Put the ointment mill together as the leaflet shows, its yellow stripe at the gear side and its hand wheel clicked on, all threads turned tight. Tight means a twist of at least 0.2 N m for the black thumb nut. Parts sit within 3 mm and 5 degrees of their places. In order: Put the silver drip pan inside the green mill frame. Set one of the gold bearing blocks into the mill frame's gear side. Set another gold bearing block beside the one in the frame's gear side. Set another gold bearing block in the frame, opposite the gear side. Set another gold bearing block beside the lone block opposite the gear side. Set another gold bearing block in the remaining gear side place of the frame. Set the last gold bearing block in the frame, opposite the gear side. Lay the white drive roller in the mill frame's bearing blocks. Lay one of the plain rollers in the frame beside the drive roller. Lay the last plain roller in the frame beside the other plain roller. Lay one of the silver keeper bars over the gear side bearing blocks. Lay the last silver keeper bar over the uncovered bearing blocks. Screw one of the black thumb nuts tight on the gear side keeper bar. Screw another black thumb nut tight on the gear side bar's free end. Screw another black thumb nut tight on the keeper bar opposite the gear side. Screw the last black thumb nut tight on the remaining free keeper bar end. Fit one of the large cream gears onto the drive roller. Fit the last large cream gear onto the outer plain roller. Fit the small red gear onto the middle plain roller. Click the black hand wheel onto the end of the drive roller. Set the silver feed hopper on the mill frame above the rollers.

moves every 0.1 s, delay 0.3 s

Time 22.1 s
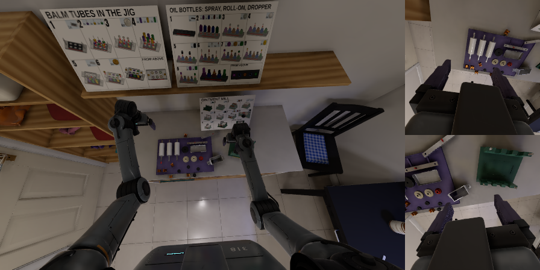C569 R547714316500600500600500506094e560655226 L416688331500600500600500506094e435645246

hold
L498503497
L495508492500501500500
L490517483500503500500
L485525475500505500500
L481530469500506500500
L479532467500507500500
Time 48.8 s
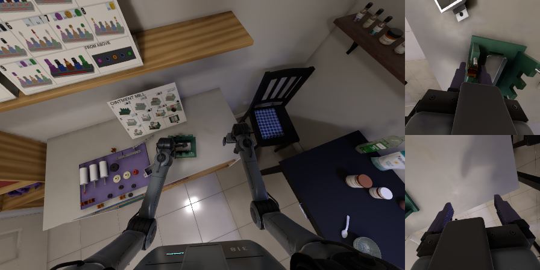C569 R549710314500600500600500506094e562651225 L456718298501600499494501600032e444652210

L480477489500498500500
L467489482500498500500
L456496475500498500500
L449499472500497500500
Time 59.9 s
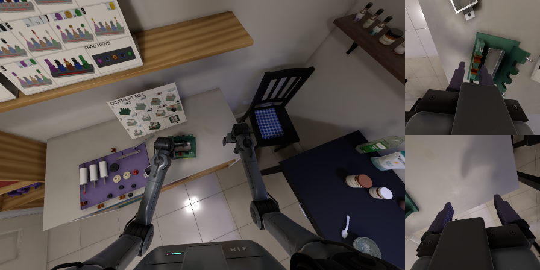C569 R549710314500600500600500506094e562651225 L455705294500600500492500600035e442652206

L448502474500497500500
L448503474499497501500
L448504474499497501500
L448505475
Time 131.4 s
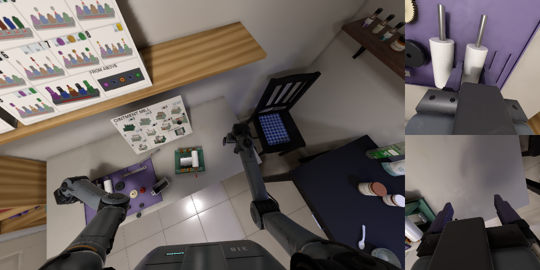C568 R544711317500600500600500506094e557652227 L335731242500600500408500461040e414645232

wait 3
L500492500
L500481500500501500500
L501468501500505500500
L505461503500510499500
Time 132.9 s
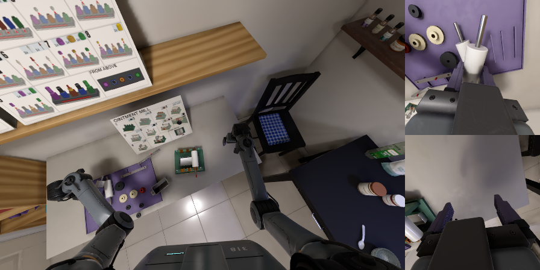C568 R544711317500600500600500506094e557652227 L347714247506600499402506516039e417650213

L524495510497536496500
L523495510496536497500
L523494511496535498500
L523494511497535498500
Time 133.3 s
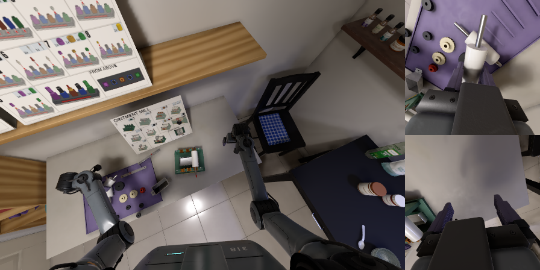C568 R544711317500600500600500506094e557652227 L359712252510599491426513566039e419651205

L522494510496536498500
L522494510496536499500
L522494511496535500500
L522494511496535500500
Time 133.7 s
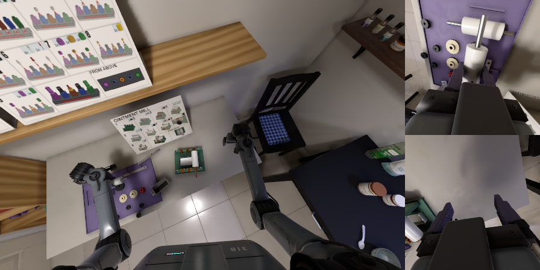C568 R544711317500600500600500506094e557652227 L369710257506598481471520594039e418651199

L521494512496535501500
L521495512496535502500
L521495513496536502500
L521494513496535502500
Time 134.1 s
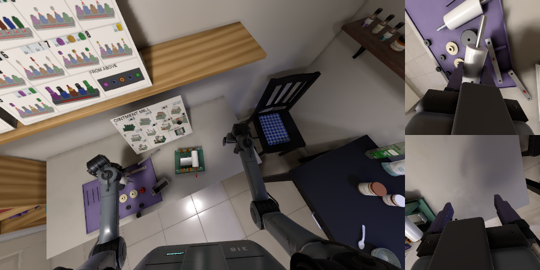C568 R544711317500600500600500506094e557652227 L379708261493596474525527593039e415650194

L521494514497535503500
L521494514498535503500
L522494514498535503500
L522494515499536504500
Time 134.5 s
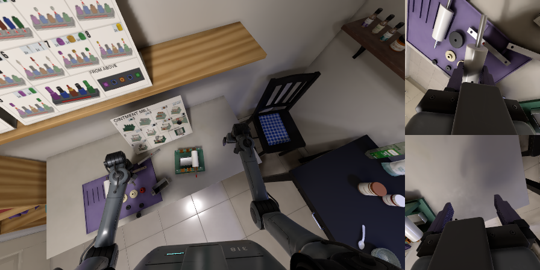C568 R544711317500600500600500506094e557652227 L388706267476594477568534565039e409648191

L523494516500536504500
L523494516500535504500
L524494515500535504500
L525493515501536504500
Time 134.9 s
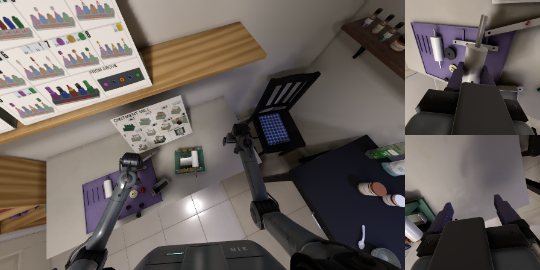C568 R544711317500600500600500506094e557652227 L398704273461592492590540519039e400644190

L526494513502536504500
L527494512503536504500
L528495512503535503500
L528496512503534502500
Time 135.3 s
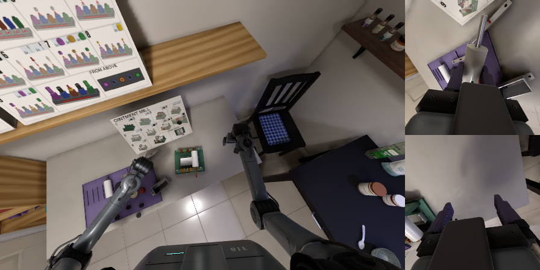C568 R544711317500600500600500506094e557652227 L409702279457589515584545470039e389638193

L528498510503533502500
L527498509504532502500e481471536
L527498509504533501500e489480524
L530498508504535501500e493486516
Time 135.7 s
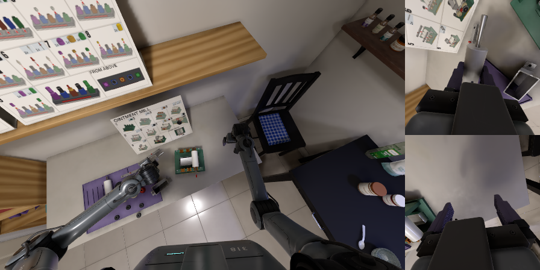C568 R544711317500600500600500506094e557652227 L422700284467586539554551433039e375626205

L531497510505535501500e495489512
L532497510506535499500
L532498509506536498500
L532497508505536498500
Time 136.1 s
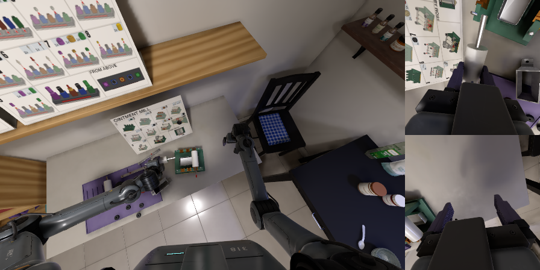C568 R544711317500600500600500506094e558652227 L434701287490583555514556418039e368616217

L533497508505536498500
L533497508505536498500
L533497506504536497500
L532496505503536496500
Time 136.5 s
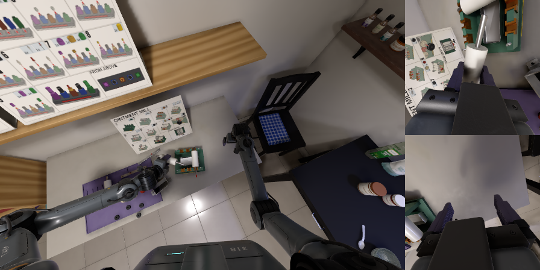C568 R544711317500600500600500506094e557652227 L448701290523579557471561427039e367612221

L531496505503536495500e511499529
L531496505503535495500e516500535
L527499505502531496500
L522503503501525497500
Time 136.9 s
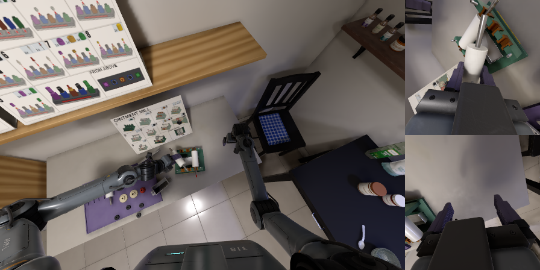C568 R544711317500600500600500506094e558652227 L462701291553575540440566456039e369611228

L514512502501516497500
L506520502
L501519501500501500500
L499512501
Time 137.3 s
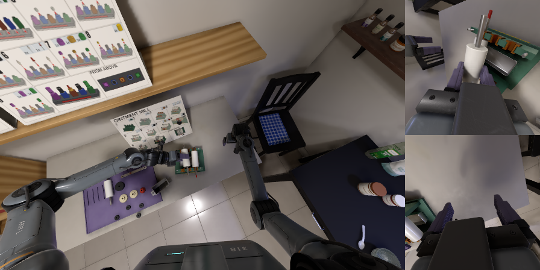C568 R544711317500600500600500506094e558652227 L474702292570571512430571488039e376612242

L500505501
hold
hold
L499499501
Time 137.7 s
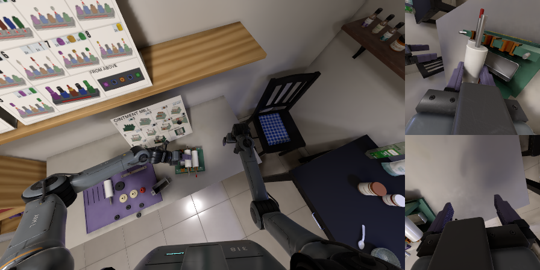C568 R544711317500600500600500506094e558652227 L475709292571570508431572493039e381616245

hold
L499501501500500499500
L499504501
L500508500
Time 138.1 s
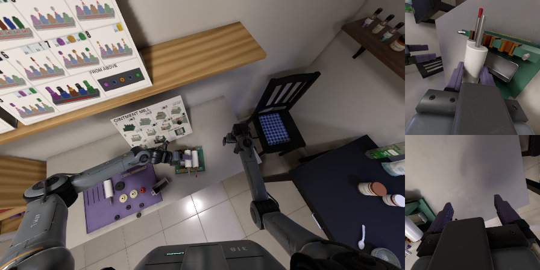C568 R544711317500600500600500506094e557652227 L475710292571570508430571492039e381616245

L500510500
L500511500
L500509500
L500506500
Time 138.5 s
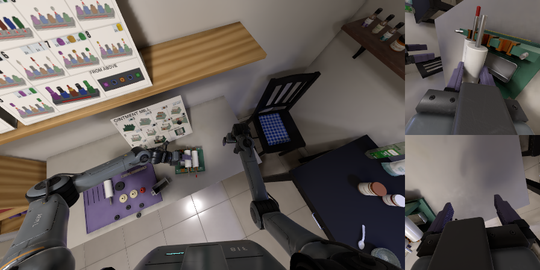C568 R544711317500600500600500506094e557652227 L475712292572569508431572492039e382617245

hold
hold
L499503501
L500507501500500500513
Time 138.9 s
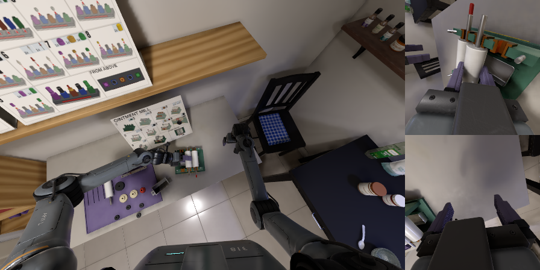C568 R544711317500600500600500506094e557652227 L475717292572569508431572492039e384620245

L500506500
hold
hold
hold
